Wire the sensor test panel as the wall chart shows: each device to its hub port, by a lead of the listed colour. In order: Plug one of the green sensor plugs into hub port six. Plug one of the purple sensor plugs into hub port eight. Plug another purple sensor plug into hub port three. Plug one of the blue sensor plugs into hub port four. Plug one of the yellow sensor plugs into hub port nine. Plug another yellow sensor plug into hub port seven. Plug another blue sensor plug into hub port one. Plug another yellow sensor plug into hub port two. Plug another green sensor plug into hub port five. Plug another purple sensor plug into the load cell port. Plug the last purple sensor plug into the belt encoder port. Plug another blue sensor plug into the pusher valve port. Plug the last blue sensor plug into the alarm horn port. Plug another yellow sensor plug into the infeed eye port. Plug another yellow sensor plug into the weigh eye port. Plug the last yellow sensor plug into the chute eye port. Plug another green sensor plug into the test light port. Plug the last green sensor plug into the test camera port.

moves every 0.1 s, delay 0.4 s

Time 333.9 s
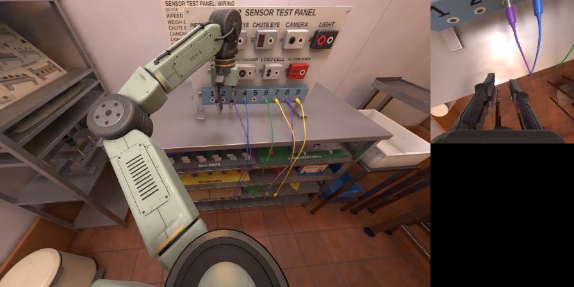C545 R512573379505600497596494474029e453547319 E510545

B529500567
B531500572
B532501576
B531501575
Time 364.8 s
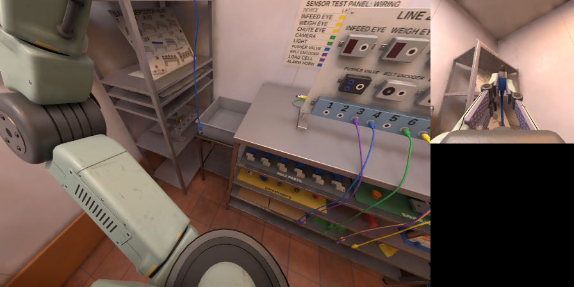C545 R484421358484439577598500520013e442533299 E510545

hold
hold
hold
hold
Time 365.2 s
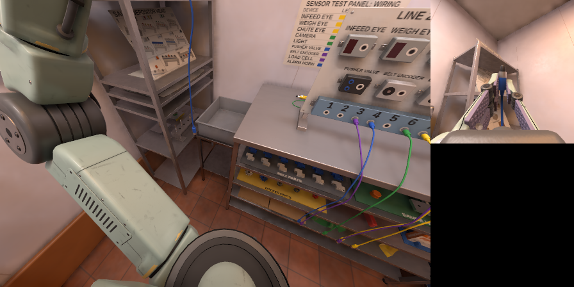C545 R484421358484439577598500520013e442533299 E510545

hold
hold
hold
hold
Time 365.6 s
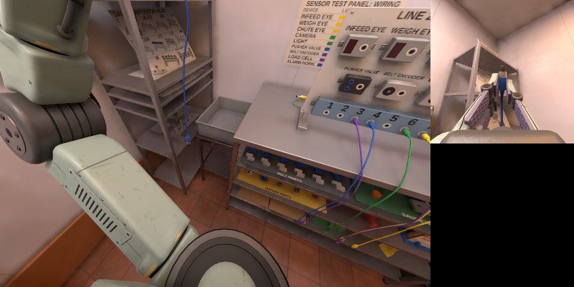C545 R484421358484439577598500520013e442533299 E510545

hold
hold
hold
hold
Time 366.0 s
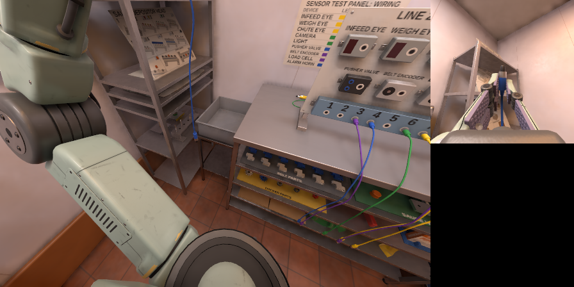C545 R484421358484439577598500520013e442533299 E510545

hold
hold
hold
hold
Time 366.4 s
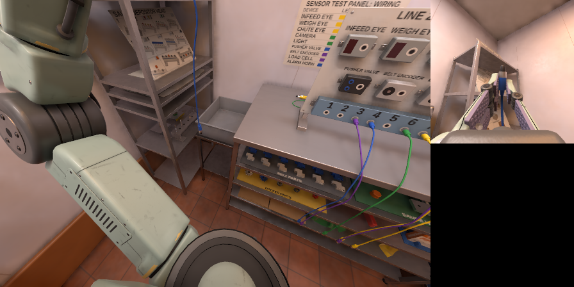C545 R484421358484439577598500520013e442533299 E510545

hold
hold
hold
hold
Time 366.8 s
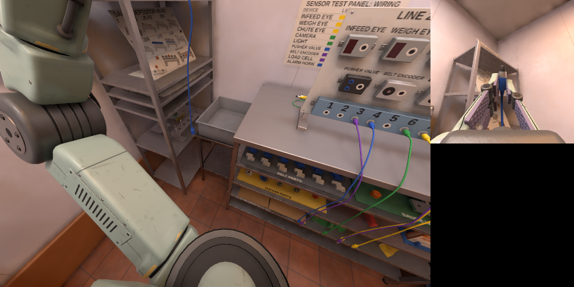C545 R484421358484439577598500520013e442533299 E510545

hold
B501501497
B502502487
B504504473
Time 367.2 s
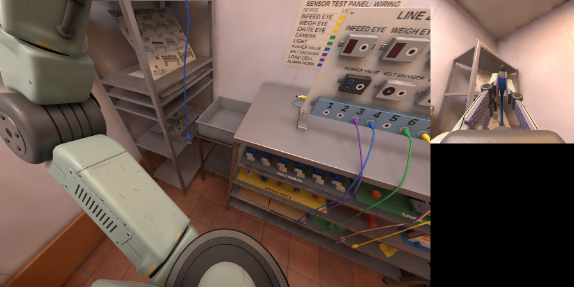C545 R484421358484439577598500520013e442533299 E510545

B506507459
B508509446
B509511438
B510512430
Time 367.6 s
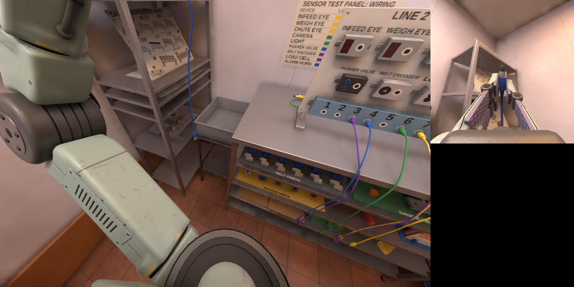C545 R484421358484439577598500520013e442533299 E510545

B511513426
B512513424
B512512426
B510511432
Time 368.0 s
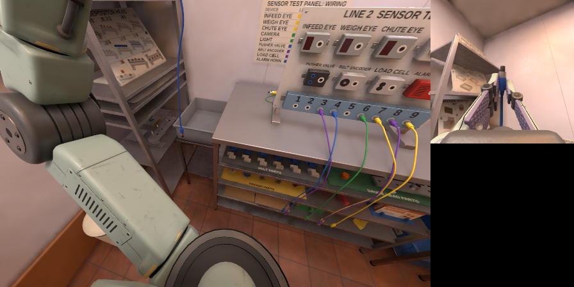C545 R484421358484438577598500520013e440533297 E510545

B509510438
B507508450
B506506464
B503504477
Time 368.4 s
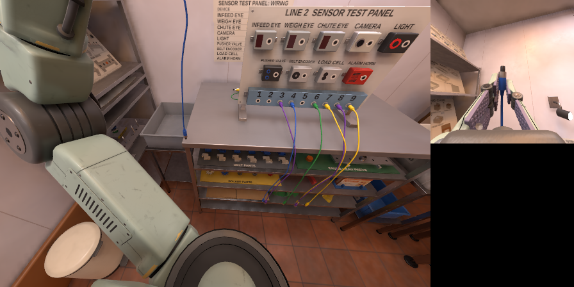C545 R484421358484439577598500520013e440532297 E510545

hold
hold
hold
hold
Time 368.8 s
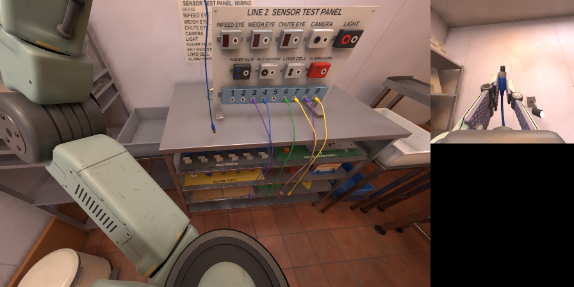C545 R484421358484439577598500520013e442532299 E510545

hold
hold
hold
hold
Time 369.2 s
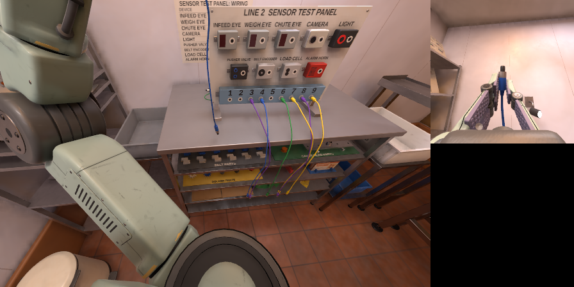C545 R484421358484439577598500520013e442533299 E510545

hold
hold
hold
hold
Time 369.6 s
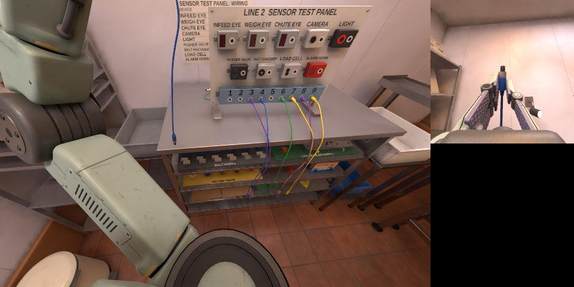C545 R484421358484439577598500520013e442533299 E510545

hold
R501499497499501500500
R503499494498502499500
R507499490497503498500
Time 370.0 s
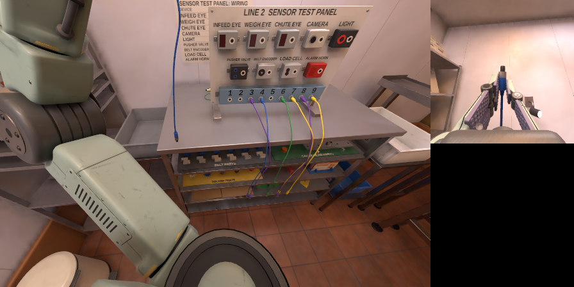C545 R484421358484439577598500520013e442533299 E510545

R510499487495504497500
R513500484493505496500
R516503482491507495500
R520508483490509494500
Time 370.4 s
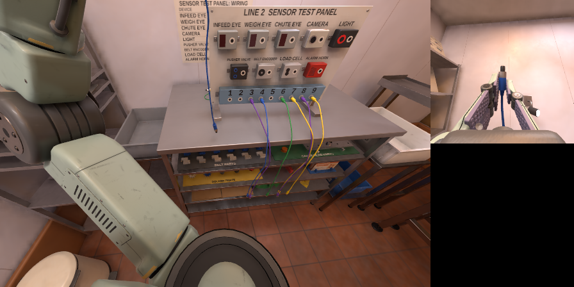C545 R485421356485441579598499517013e443531299 E510545

R524513484488510493500e509488498
R527521487486511493500e509489499
R531528488484512493500e510491502
R534537492482512493500e511495507
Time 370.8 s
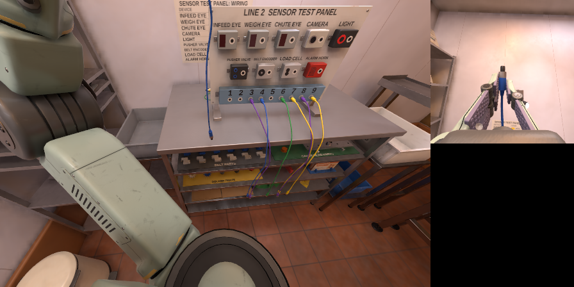C545 R491422350489449586599494510013e445528298 E510545

R535543495481512493500e512497510
R535548497480511495500e511499511
R534552498478510496500e511499512
R533555500477508498500
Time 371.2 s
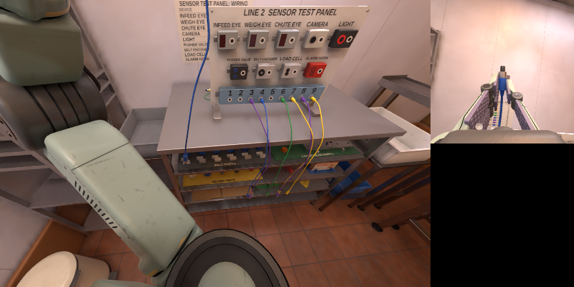C545 R502432344499468595599485496013e449524298 E510545

R530556502477507499500
R526557504477506501500e507503510
R523560506476505501500e500503502
R519560507476504502500e495504498
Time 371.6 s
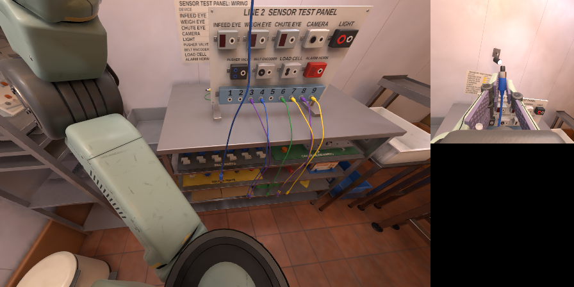C545 R517452343513496599596475487013e453523302 E510545

R516560509477504503500e493505498
R513561512478503504500e495509505
R510560514479503504500e499514512
R507559516480502504500e498515511
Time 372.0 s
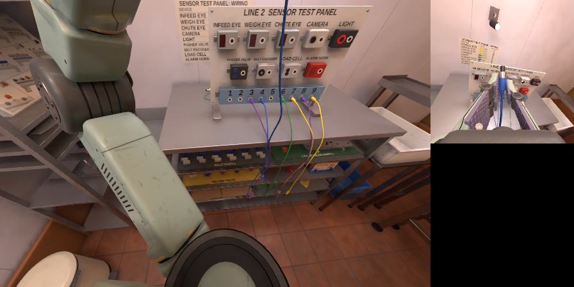C545 R528479345520531593595471489013e455525306 E510545

R504561518480501505500e493512503
R501558519482500505500e493512504
R499557521483500505500e496517510
R497557524484500505500e499521514
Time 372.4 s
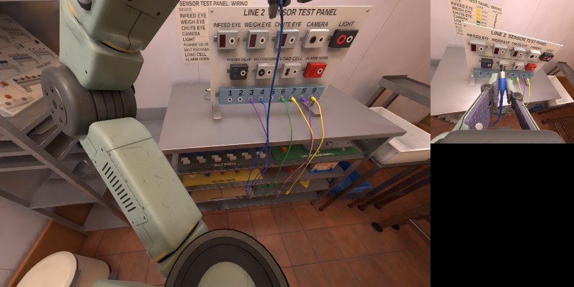C545 R533505351521558579596474494013e453530309 E510545

R495557525485500505500e499522514
R494555526486499505500e500522514
R493554527487499506500e498514507
R491553529488499506500e497507501
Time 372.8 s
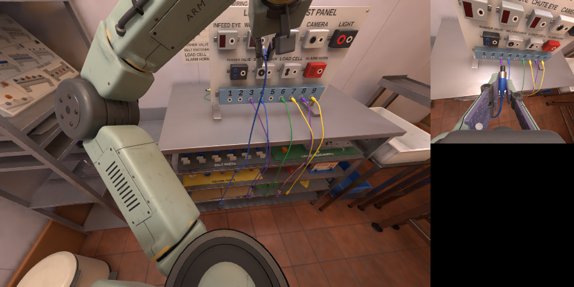C545 R533529360516577562598481499013e451537312 E510545

R489552530489498505500e499510504
R488550531490498505500e502516510
R488549533492498505500e505518513
R488545534493498505500e507517513
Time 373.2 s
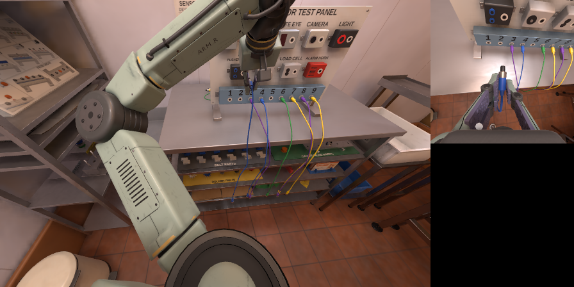C545 R530549369509587548599488503013e451543316 E510545

R488539532494498504500e508516512
R491527526496499503500e507511509
R494515520
R497506512
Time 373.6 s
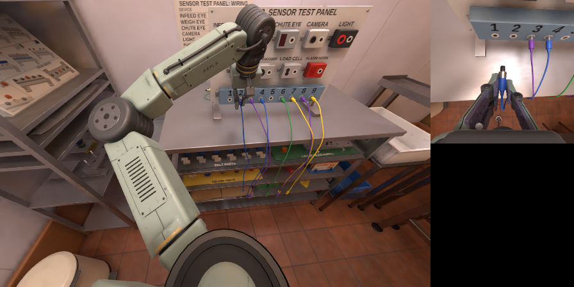C545 R525570383502594535600496507013e452548319 E510545

R499503506
R500501502500500500500
hold
hold
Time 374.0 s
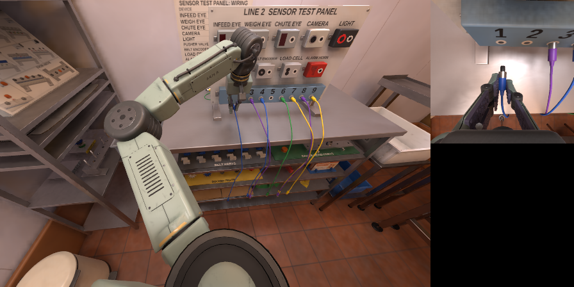C545 R522580393498595530600500508013e455553324 E510545

R499499500
hold
hold
hold
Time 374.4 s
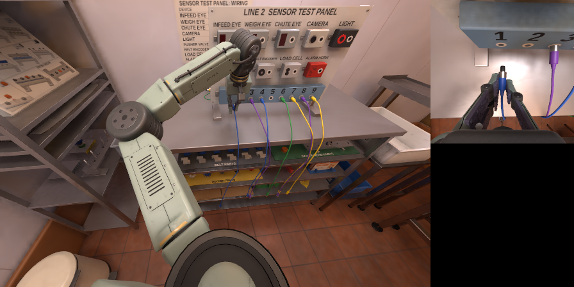C545 R522581393498595530600500508013e455554324 E510545

hold
hold
hold
hold
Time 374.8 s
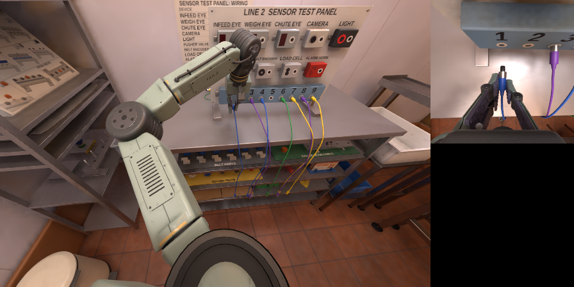C545 R522581394498595530600500508013e455554324 E510545

hold
hold
hold
hold
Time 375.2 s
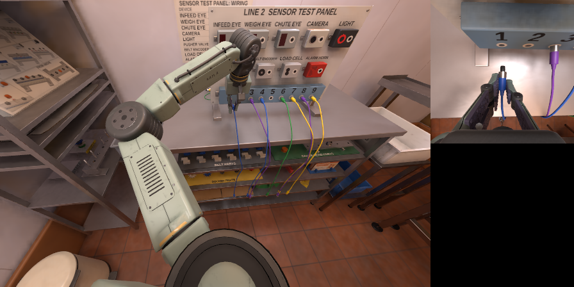C545 R522581393498595530600500508013e455554324 E510545

R499500505501499501500
R498500511
R497501517502499501500
R497501521503499500500
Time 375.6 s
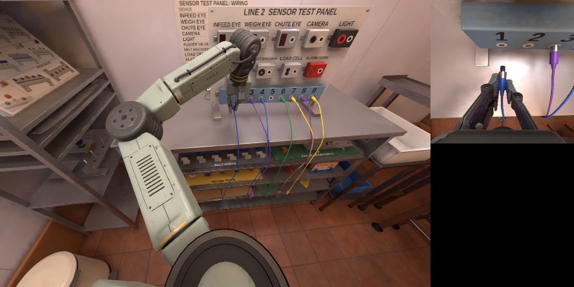C545 R522581393498595530600500508013e455554324 E510545

R498500518
R499500513
R499500508
R500500504
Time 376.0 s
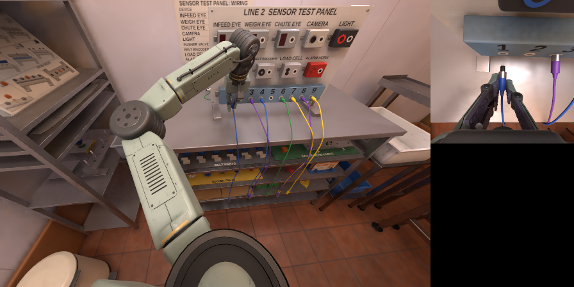C545 R521581399496595531600501510013e457553325 E510545

R500499502
hold
hold
R499499504
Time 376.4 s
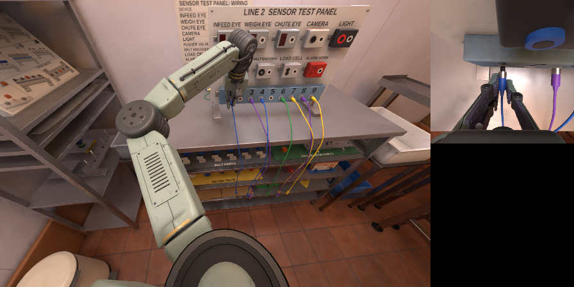C545 R520581403497595532600500510013e459554327 E510545

R499499507e503496501
R499499510
R499499510
R499499509
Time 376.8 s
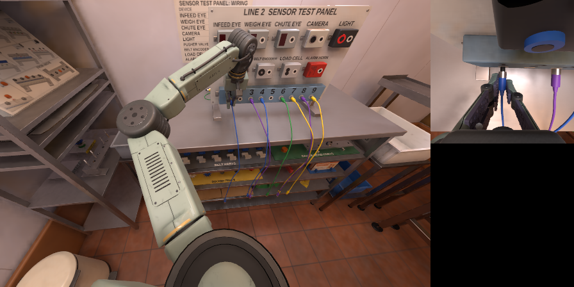C545 R520581404497595532600500510013e460554327 E510545

hold
hold
hold
R499499506
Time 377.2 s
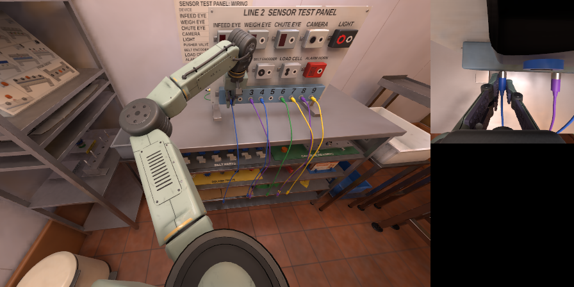C545 R520581406496595532600500510013e461554328 E510545

R499499507
hold
hold
hold
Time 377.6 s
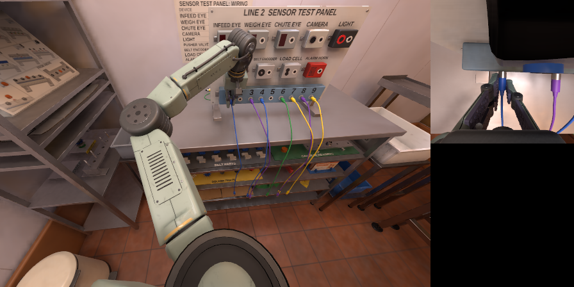C545 R520581406496595531600500510013e461554328 E510545

R499499502
R500499499
R500499498
hold
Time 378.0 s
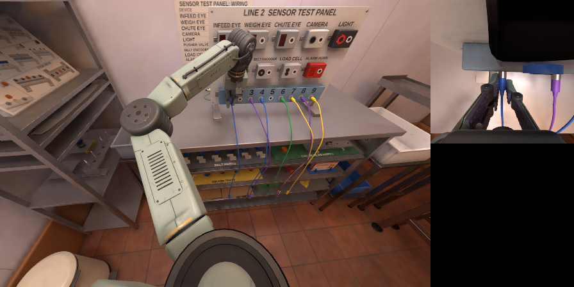C545 R520581406496595531600501510013e461554328 E510545

hold
hold
hold
R499499500500500500516
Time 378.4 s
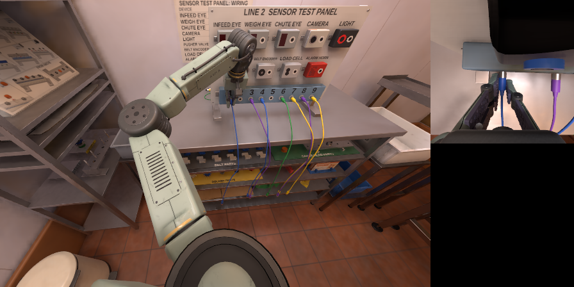C545 R520581406497594533600500510013e460554327 E510545

hold
hold
R500499500
hold
